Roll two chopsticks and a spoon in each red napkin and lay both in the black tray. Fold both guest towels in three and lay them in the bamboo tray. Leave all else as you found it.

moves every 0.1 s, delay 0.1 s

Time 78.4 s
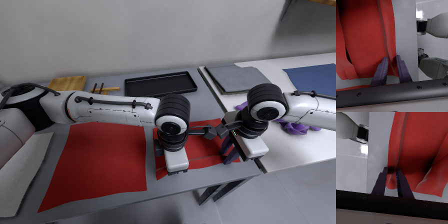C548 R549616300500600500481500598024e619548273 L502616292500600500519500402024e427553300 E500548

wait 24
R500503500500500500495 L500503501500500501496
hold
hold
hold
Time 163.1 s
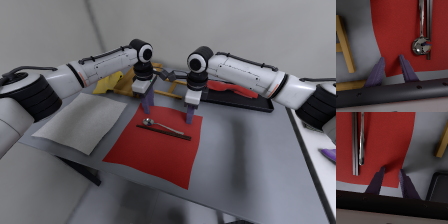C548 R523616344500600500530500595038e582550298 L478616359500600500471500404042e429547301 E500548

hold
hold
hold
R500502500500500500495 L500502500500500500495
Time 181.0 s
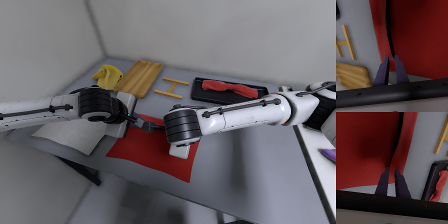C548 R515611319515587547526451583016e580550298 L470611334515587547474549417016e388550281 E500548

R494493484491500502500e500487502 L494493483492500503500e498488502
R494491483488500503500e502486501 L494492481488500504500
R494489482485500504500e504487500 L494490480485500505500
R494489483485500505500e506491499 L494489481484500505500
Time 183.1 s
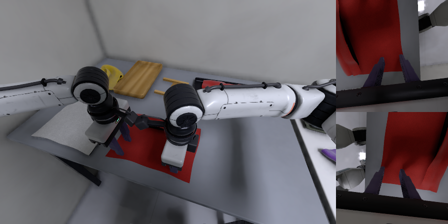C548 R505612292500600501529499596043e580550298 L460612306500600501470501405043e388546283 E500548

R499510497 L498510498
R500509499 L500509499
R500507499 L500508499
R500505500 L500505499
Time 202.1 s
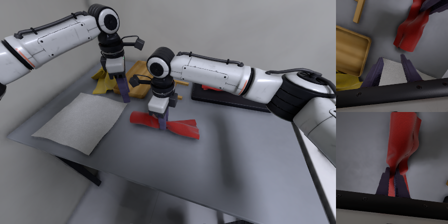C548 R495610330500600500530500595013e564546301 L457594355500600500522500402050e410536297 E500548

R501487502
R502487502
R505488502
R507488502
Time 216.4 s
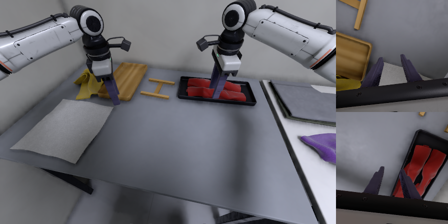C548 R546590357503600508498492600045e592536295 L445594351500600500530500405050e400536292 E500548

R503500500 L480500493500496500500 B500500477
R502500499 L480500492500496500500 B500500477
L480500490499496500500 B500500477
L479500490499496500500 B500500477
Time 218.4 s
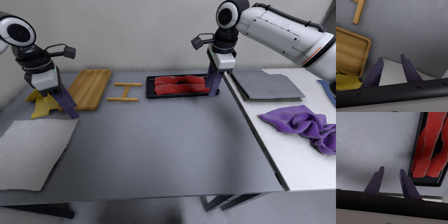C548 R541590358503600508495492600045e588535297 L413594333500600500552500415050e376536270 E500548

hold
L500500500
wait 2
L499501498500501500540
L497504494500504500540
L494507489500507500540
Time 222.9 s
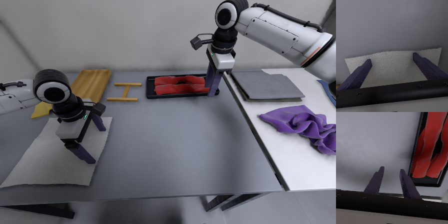C548 R541590358503600508495492600045e588535297 L436615312499600500503500400120e375544268 E500548

L529502504
L529502504
L529502504
L529502504e521501520
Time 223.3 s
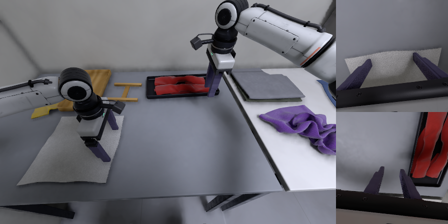C548 R541590358503600508495492600045e588535297 L449615314499600500503500400120e385547279 E500548

L529502505
L529502505
L529502505
L529502505
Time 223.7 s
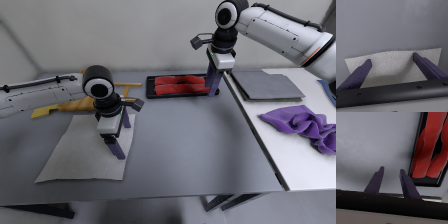C548 R541590358503600508495492600045e588535297 L462615316499600500503500400120e394547287 E500548

L529502504
L529502504
L529502505
L529502505
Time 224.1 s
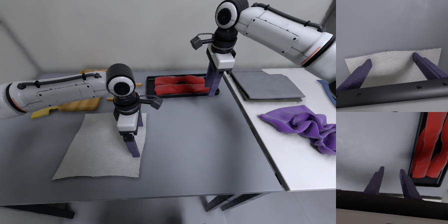C548 R541590358503600508495492600045e588535297 L472615318499600500503500400120e402548292 E500548

L529502505
L529502505e525499510
L529502505
L529502505
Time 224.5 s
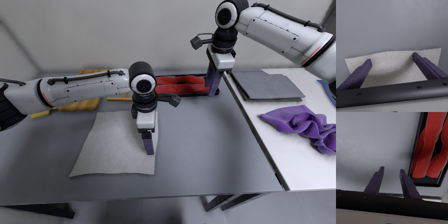C548 R541590358503600508495492600045e588535297 L486615320499600500503500400120e417548298 E500548

L529502505
L528502505
L526502504
L522502504
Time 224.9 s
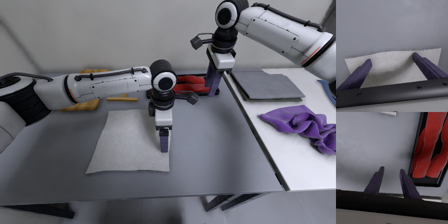C548 R541590358503600508495492600045e588535297 L497615322499600500503500400120e426548300 E500548

L516502503
L511502502
hold
hold
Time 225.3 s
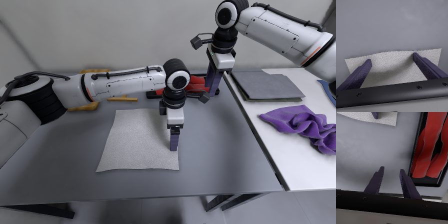C548 R541590358503600508495492600045e588535297 L504615323499600500503500400120e433548301 E500548

hold
L500500500
L500498500
L499493500
L496489499
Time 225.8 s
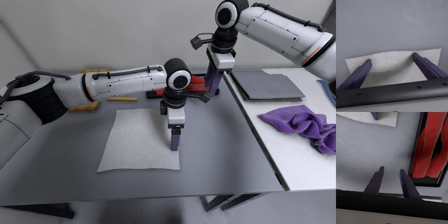C548 R541590358503600508495492600045e588535297 L504615323500600500503500400120e433548301 E500548

L492487497
R498500498 L487488494500500500460
R494502493 L480491491500500500460
R489505486499500500505 L473495489500500500460e471496495
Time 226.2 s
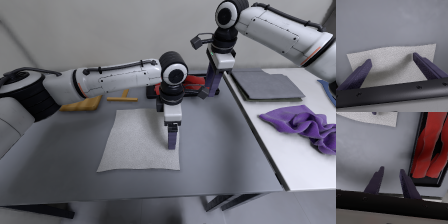C548 R541590358503600508495492600045e588535297 L501610322500600500503500400120e429546301 E500548

R483507478 L469497487499500500460e467496493
R478509472499500501500 L467499486499500500464
R475511468498500501500 L466500485
R474510467 L466499485
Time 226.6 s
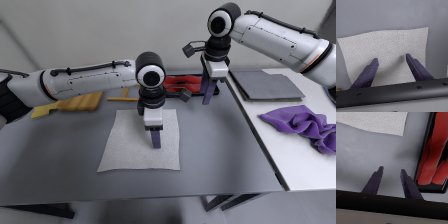C548 R532593347502600507495493600050e589539296 L486608315500600501503501400080e411545296 E500548

R473511467498500500500 L466499485
R473511467 L466499485
R473511466498500501500 L465500486
R473511466497501501500e490505503 L466500486
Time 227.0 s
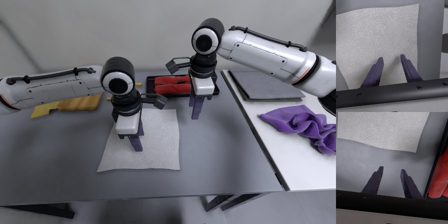C548 R522597334502600506495495600050e586542297 L473608310501600501503500400050e400545291 E500548

R473510467 L468499486
R473510467498500501500 L471499488
R473511466 L478500491
R474511467498500501500 L486500494
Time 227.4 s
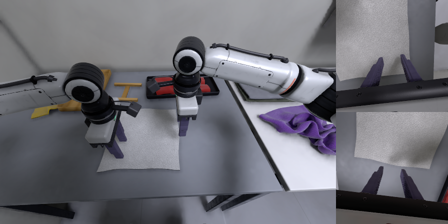C548 R508603318501600503496497600050e579546299 L457607303500600500504500400050e385545279 E500548

R476509470498500501500 L493500497
R480508474498500500500
R486506482
R491504489499500501500 L500500500
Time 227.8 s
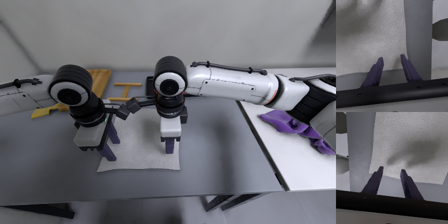C548 R499607305501600501496499600050e572549300 L454607302500600500503500400050e383545278 E500548

R496502495
hold
hold
R499501498500500500496 L500501499500500500496
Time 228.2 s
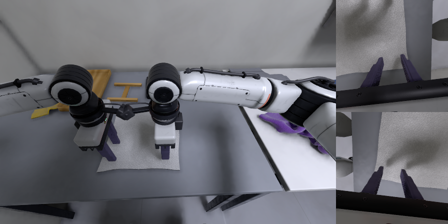C548 R497607303500600500497500600050e572549300 L454607302500600500503500400050e383545278 E500548

R499502497 L500502497
R499504494 L500505494
R498506491 L501507492
R498509489 L501509491
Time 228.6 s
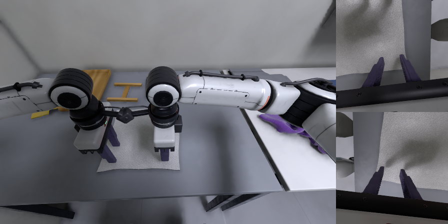C548 R496609301500600500497500600046e571551300 L455609300500600500503500400046e383546277 E500548

R498510489 L500510490
R499510491 L500510492
R499509493 L501509495
R500508496 L501508497
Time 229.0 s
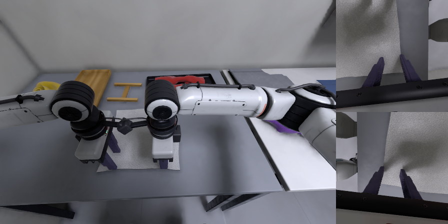C548 R496613297500600500497500600046e571553299 L455614296500600500503500400046e382548276 E500548

R500508498 L500507499
R500506500 L500505499
R500503500 L500504500e501498501
R500502500
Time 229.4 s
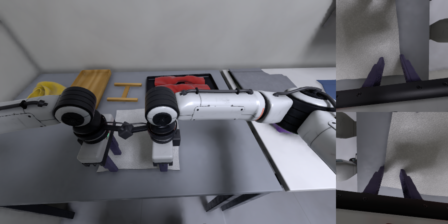C548 R496615296500600500497500600046e571554299 L455616296500600500503500400046e382548276 E500548

hold
hold
R500502500499500500493 L500502500500500500493
hold
hold
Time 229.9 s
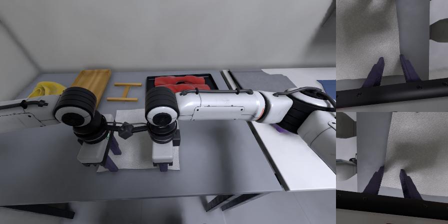C548 R496616296500600500497500600044e571555299 L455615296500600501503501400046e382548277 E500548

R500502500500500500497 L500503500500500500504
hold
L499502499499500500497
hold
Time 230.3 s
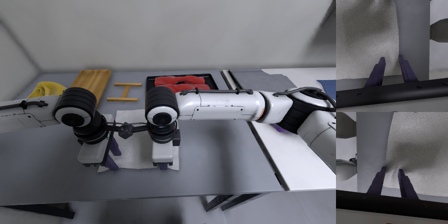C548 R496615296500600500497500600036e571555299 L455616296500600501504501400039e382548277 E500548

hold
hold
hold
R500502500500500500493 L500503500500500500493
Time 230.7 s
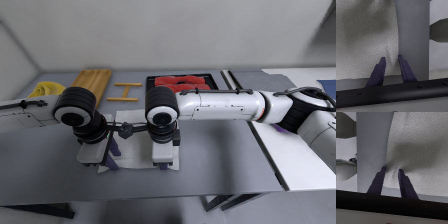C548 R496615296500600500497500600036e571554299 L455615296500600500503500400036e382548276 E500548

hold
L500502499499500500497
R500502500499500500504
hold
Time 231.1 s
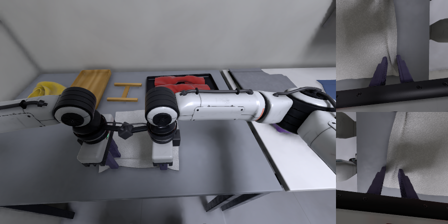C548 R496615296500600500497500600029e571554299 L455615296500600500503500400026e382548276 E500548

R500502500500500500497 L500503500500500500500
hold
hold
R500502500499500500508
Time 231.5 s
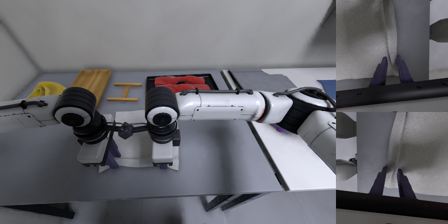C548 R496615296500600500497500600030e571555299 L455616296500600501503501400026e382548276 E500548

hold
R500502500500500500493 L500502499499500500493
hold
L500503500
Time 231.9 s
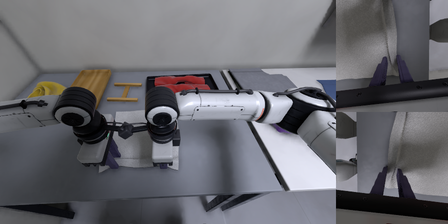C548 R495615296500600500497500600028e571555299 L455615296500600500503500400021e382548276 E500548

L500503500500500500500
L500502500500500500497
R500502500499500500497
hold
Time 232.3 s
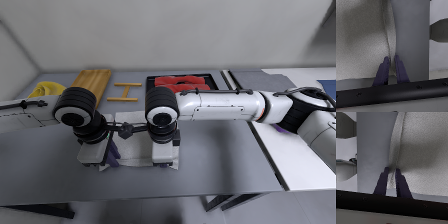C548 R495615296500600500497500600017e571555299 L455615296500600501503501400017e382548276 E500548

hold
R500502500500500500493 L499503500500500500493
hold
R501502500500500499497 L500503499499500500496
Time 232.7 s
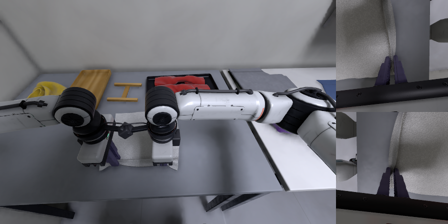C548 R495615296500600500497500600010e571555299 L455616296500600501503501400011e382548276 E500548

hold
R500502500500500500497 L500502499499500500497
hold
hold
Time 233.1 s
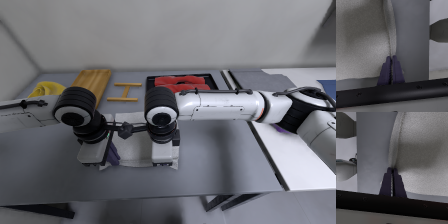C548 R495615296500600500497500600004e570554299 L455615296500600500503500400004e382548276 E500548

L500503499500500500500
hold
R501502500499500500504 L500502499500500500504
hold
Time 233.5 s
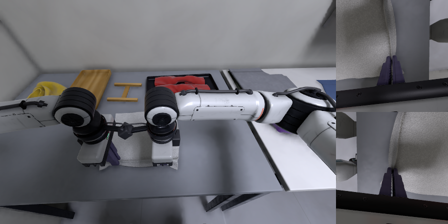C548 R495615296500600500497500600004e571555299 L455615296500600501503501400004e382548276 E500548

L500503500499500500500
hold
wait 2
R500500500 L500501499
R500499500 L500499500
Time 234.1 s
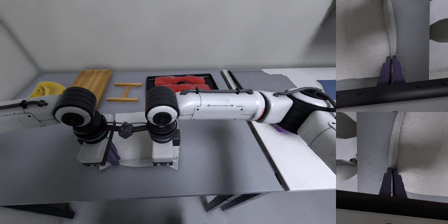C548 R495615296500600500497500600004e571555299 L455615296500600500503500400005e382548276 E500548

R500495501 L500496500499500500500
R500491501499500500500 L500492501498500500500
R501489502497500500500 L499488503497500500500
R501488504495500499500 L499487504496500500500
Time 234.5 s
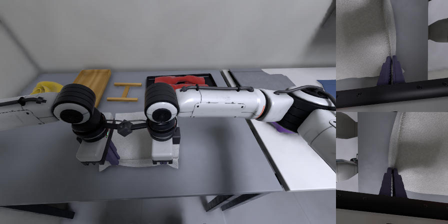C548 R495613296500600498497502600004e570553299 L455613296500600498503498400005e383546277 E500548

R500488506494500499500 L500489505494500500500
R499489507493500500500 L500490506492500500500
R500491508492500500500 L500491508491500500500
R500493509491500500500 L499492509491500500500
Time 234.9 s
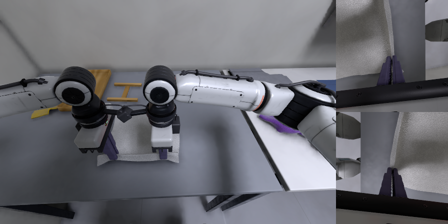C548 R495608299500599490497510599004e570551300 L455608298501599490503490401005e384545279 E500548

R499495510491500500500 L499494510492500500500
R500496511491500499500 L500496511492500500500
R500498511492500499500e491495502 L500498512492500500500
R500499511492500500500e491491503 L499500512492500500500
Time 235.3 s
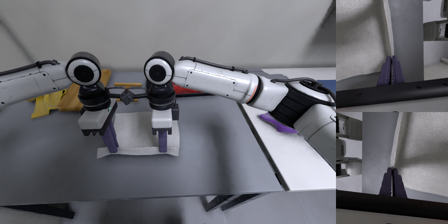C548 R495605304501597474497526597004e566550301 L455605303501597475503475403004e390545284 E500548

R500501512492500500500e491492502 L499501511492500500500
R500502512492500500500e490496501 L500502511492500500500
R499503511492500500500e487497501 L499504511492500500500
R500505510492500500500e486502500 L499505510492500500500
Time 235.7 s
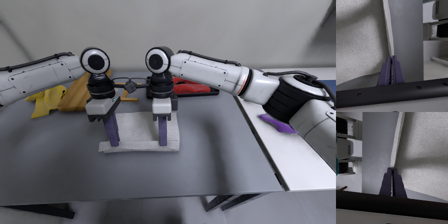C548 R495606309501593462497538593004e561548301 L455606308501593463503463407004e395546288 E500548

R500506510492500500500e483504499 L499506510492500500500e515499511
R500508509493500499500 L500508509492500500500e515494510
R500508508494500499500 L500507509494500500500e513496508
R500507507495500500500 L499507507495500500500
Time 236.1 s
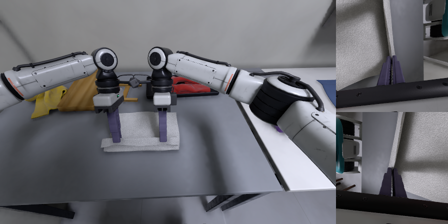C548 R495609313502587451497549587004e553549301 L454609313501587452503451413004e402545292 E500548

R500505504496500500500 L499505504496500500500
R500504502 L500504502498500500500e505497503
R500502501 Le502495502
hold
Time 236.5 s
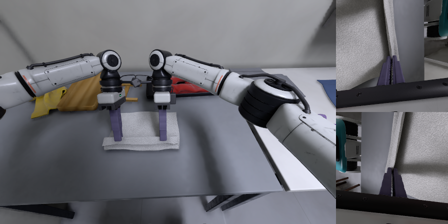C548 R495610315502585447497553585004e550550300 L454611314502585447503447415004e404544293 E500548

hold
R500500500499500500500
R500500500 L500500500499500500500
hold
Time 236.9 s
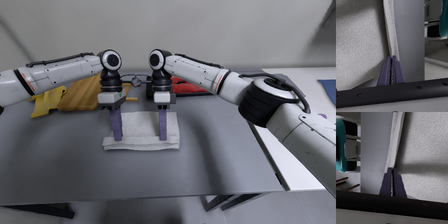C548 R495610315501585447497553585004e550550300 L454610314502585448503448415004e404544294 E500548

hold
R500500500500500500540 L500500500500500500540
R500500500500500500540 L500500500500500500540
R500500500500500500540 L499500500500500500540
R500500500500500500540 L499500500500500500540
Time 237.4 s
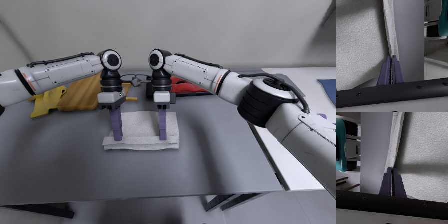C548 R495610315502585447497553585004e550550300 L454610315502585447503447415004e404544294 E500548

R500500500500500500529 L500500500500500500537
hold
hold
hold
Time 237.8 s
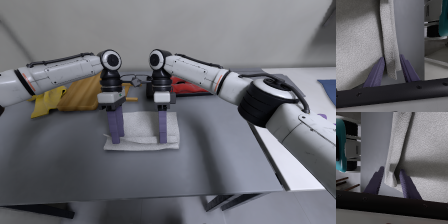C548 R495610315502585447497553585046e550550300 L454610314502585447503447415046e404544294 E500548

hold
R500499501 L500499501
hold
R500498502 L500498502
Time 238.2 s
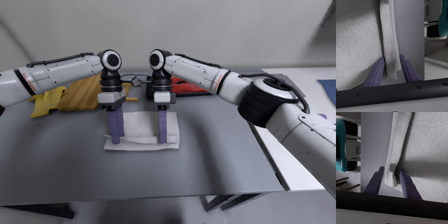C548 R495610315502585447497553585046e550550300 L454610315502585447503447415045e404544294 E500548

R500497503 L500497503
R500496504 L500496504
R500496504 L500496505
R500496504 L500496504
